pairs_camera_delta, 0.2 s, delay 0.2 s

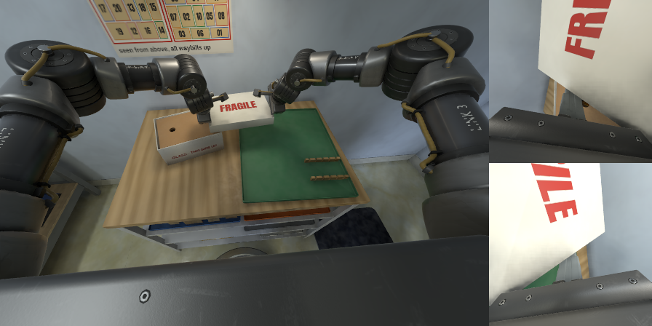R 113 -261 729, -12 -11 99, -15 -98 -12, 0. L -168 -216 698, -14 -11 98, 14 98 13, 0. Base. Head -5 55. Camera 589, 0 -57 -82

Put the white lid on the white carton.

R: position x=-74 y=+11 z=-10 rotation rx=+0.2 ry=-2.3 rz=-2.6 | L: position x=-57 y=+22 z=-17 rotation rx=+0.2 ry=-1.2 rz=-3.1 | base forward=+0 left=+0 turn_left=+0.0
